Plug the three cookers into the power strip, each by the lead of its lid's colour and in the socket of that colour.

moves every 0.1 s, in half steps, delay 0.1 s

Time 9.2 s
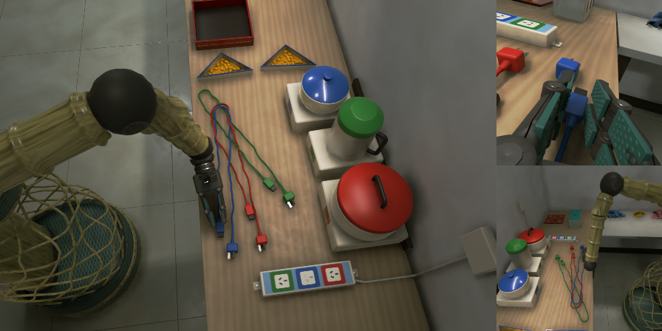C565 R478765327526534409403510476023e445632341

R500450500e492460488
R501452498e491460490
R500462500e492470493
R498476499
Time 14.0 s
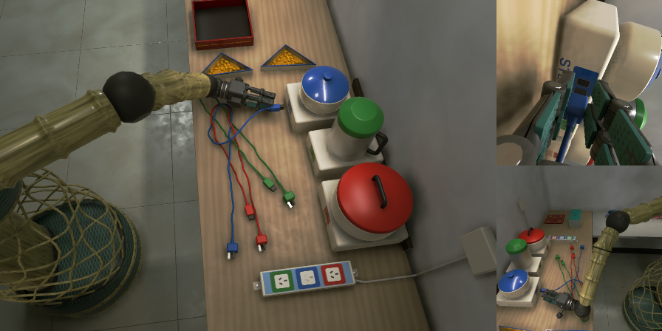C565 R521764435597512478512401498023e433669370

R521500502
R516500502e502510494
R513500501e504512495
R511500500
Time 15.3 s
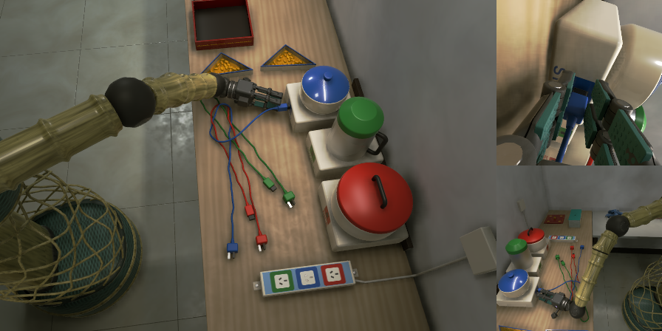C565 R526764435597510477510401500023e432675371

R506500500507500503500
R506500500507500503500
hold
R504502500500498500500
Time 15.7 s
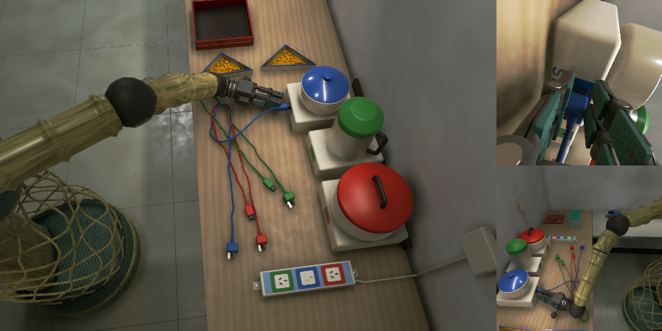C565 R527764436597511477511401497023e432674370

R506502502498498499500
hold
hold
hold
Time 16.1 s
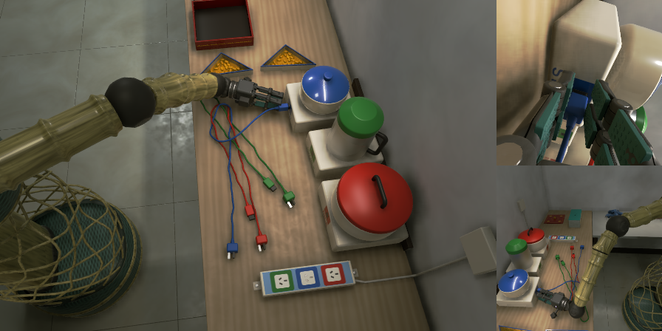C565 R527764436597510477510401498023e432675371

R504502500
R506502500
R511502500
R513502501501496503500
R515502499
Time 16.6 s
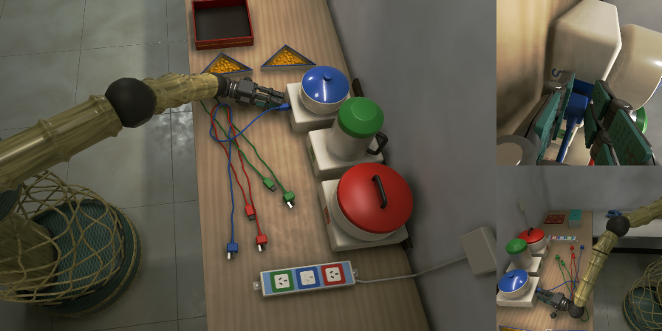C565 R528764436597510477510401498023e432675371

R519502501
R519502501500496500500
R517502500500494500500
hold
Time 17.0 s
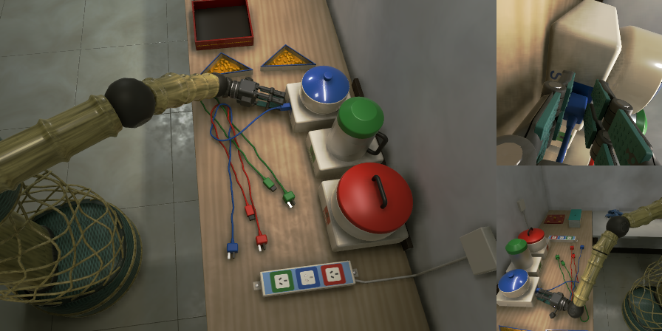C565 R529764436597510478510400499023e432676371

hold
R511502500
R509502499502498501500e507504492
R504502500
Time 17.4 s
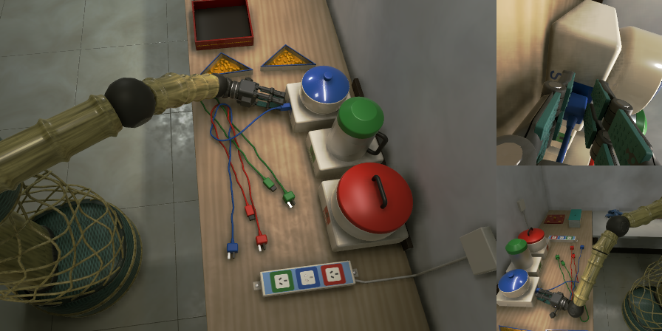C565 R529764436597510479510401499023e432675371

R501500498500500500500
R498500499
R496500499500502500500
hold
hold
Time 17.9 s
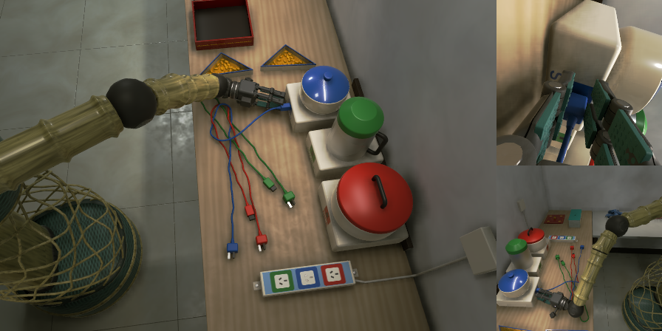C565 R529764436597510479510400498023e432675370

R496500499500502500515
hold
hold
hold
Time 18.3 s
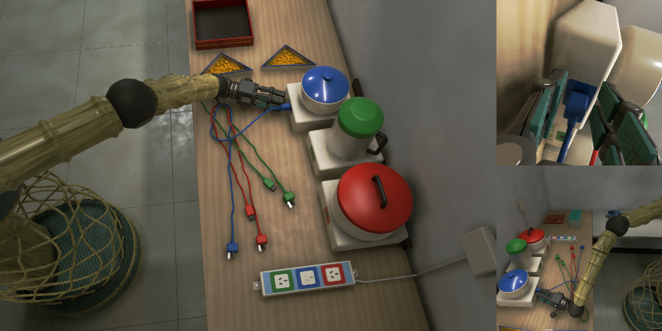C565 R528764436597510478510400498038e432675370

R497500501
R491500501
R482500502
R475498503
R469492503500500500528
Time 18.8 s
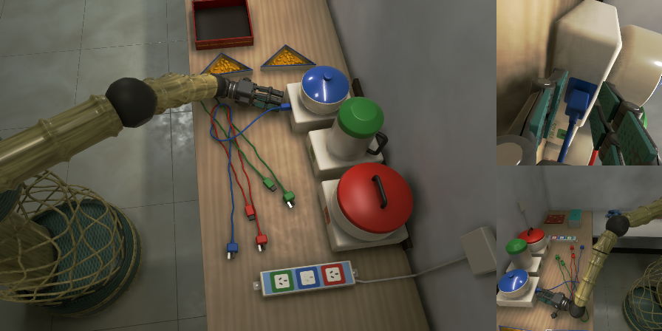C565 R526764436597510478510400498038e432674371

R465486502e502474501
R465478502e503468497
R474472501e503466497
R483472500
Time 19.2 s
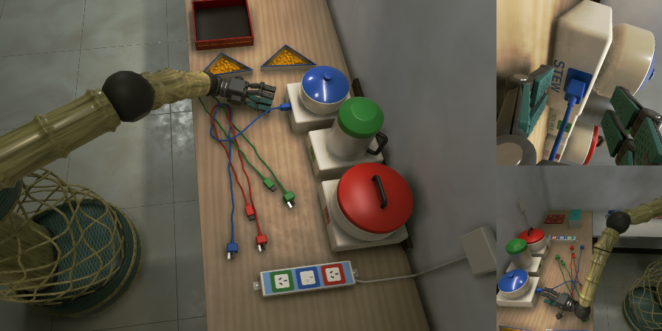C565 R519761436597510478510401498066e432669371

R488480498
R494484498
hold
hold
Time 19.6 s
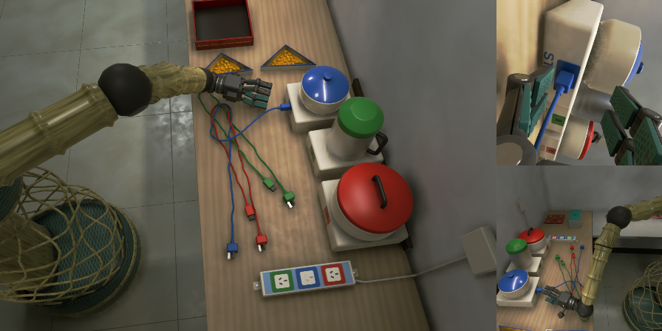C565 R516756436597510478510401498066e432663371

hold
R496492499506504502514
R491484496514510503500
R485474490526516506500
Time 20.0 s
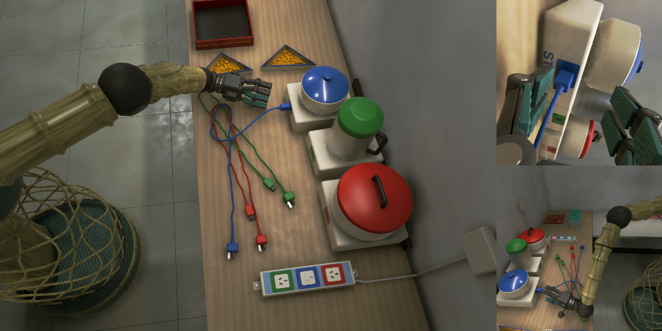C565 R516756436597511477511401497067e433662370

R479468483538522508500e520466471
R478456474546530509500e527460459
R478450464553536507500e530456449
R479454453554536504500e535460436
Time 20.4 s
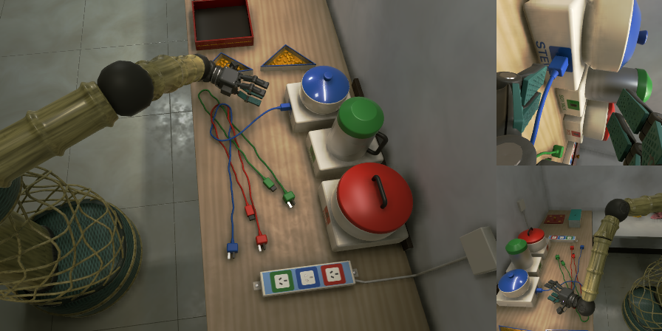C565 R512749432591524466513406469080e436655365

R483456444554536499500e536460428
R488464431554536493500e538466418
R492470422552534488500e536466413
R495482412551532485500e537476405
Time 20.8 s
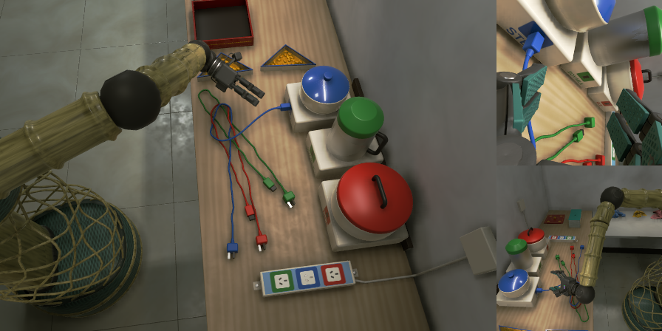C565 R508739420581540457500427432080e444646349

R499492408548528480500e534482402
R502506405546522475500e532494401
R502520405545518472500e529506402
R501534404544514470500e525516407
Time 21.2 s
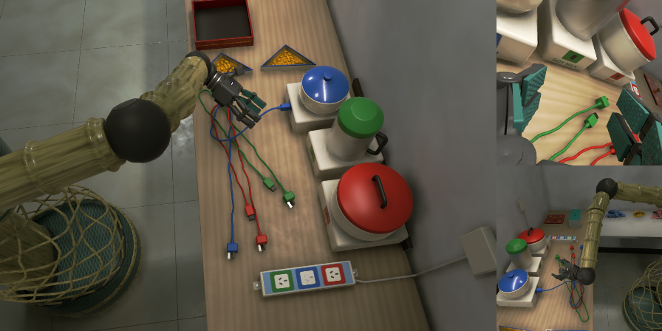C565 R508737401578545457476458412080e452642328

R499544408540508468500e520524414
R499550414537502469500e517530417
R500554423536500469500e511524444
R497552437530498473500e504510478
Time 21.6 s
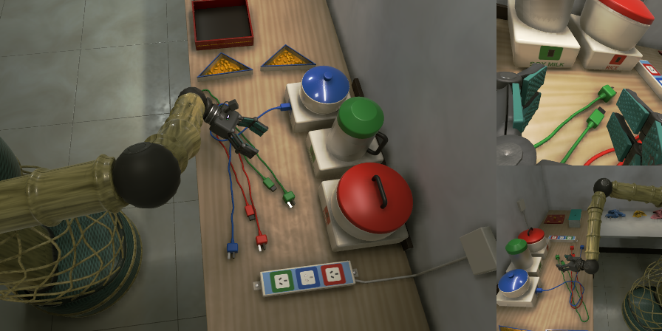C565 R508746381585539466465494406080e457646308

R496546454523496479500e500500500
R496530471516496487500e499498508
R498518482507498492500e498496510
R499506491503500497500e498496510
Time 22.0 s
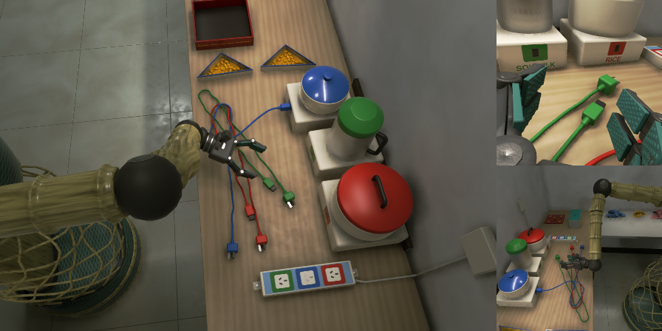C565 R508756370592531475468517407080e457647306

Re499498502
hold
hold
R503504497497504501463
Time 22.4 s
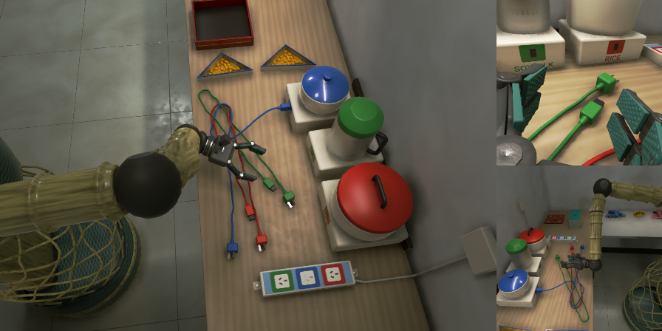C565 R507757369592530475469519407080e457647306

R506506496497508503500
R510510491496516505500
R516514487496522505500
R518520486495526507500e502530511
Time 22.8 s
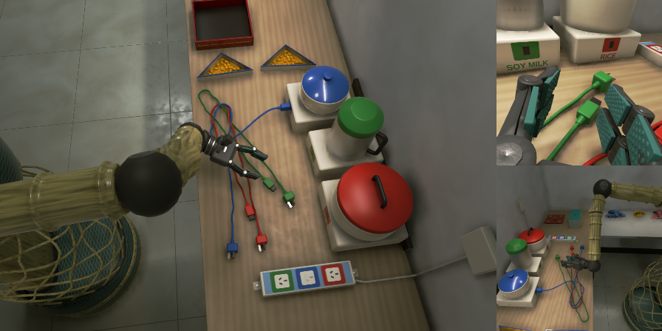C565 R509758368590531468462516409042e457648308

R521520484495526509500e502534511
R517522483493522506500e501534513
R513522488497516503500
R509520493
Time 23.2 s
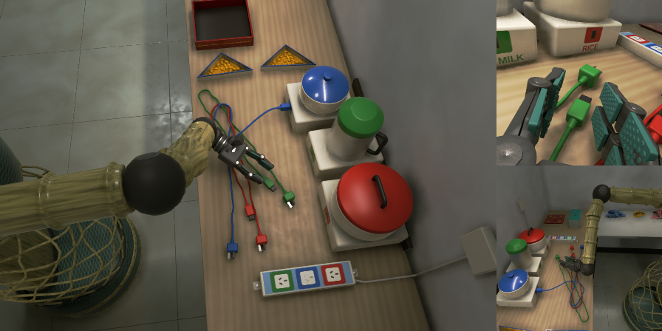C565 R513763364581533451446510417043e457655311

R507518494500502500500
R504514495
R501508498
R500504500
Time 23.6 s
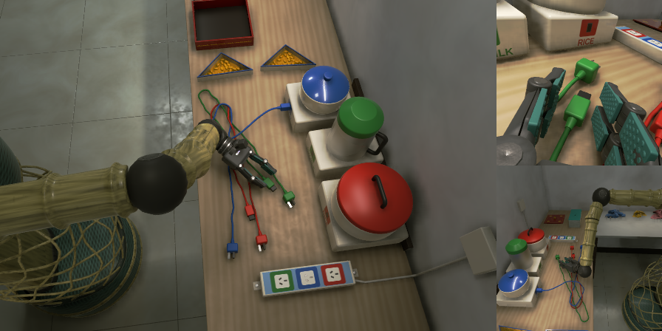C565 R515767363579534448442510419043e457658312

R498500499499500502460
R498500499499500502460
R500500500500500500460
R500500500500500500473
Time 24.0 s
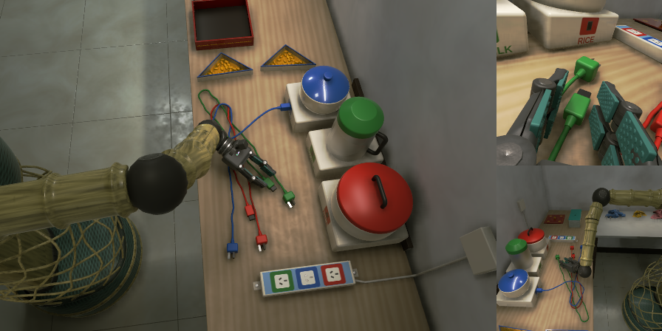C565 R515767363578534448442509419027e457658312

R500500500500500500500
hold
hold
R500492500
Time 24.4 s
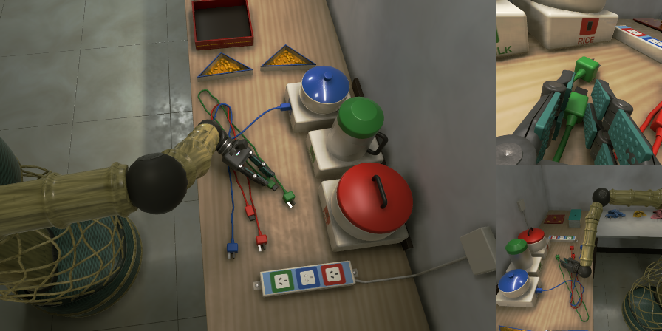C565 R515767363578534448442509419023e457658312

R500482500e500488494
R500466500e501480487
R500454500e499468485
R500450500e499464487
